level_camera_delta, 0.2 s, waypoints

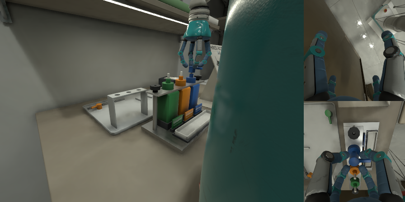R 143 29 444, -1 100 -1, -3 -1 -100, 32, tips 0 -22 123, 23 0 123, 0 23 123, -23 0 123. L -445 -56 -292, 0 100 0, 51 0 86, 126, tips 0 73 123, 73 0 123, 0 -73 123, -73 0 123. Base. Head -60 20. Camera 222, 0 35 94, 100 0 0

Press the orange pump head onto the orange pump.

R500488500500500500499t500501499i501500500m500500500r500500500 L500500500500500500500 B499500500
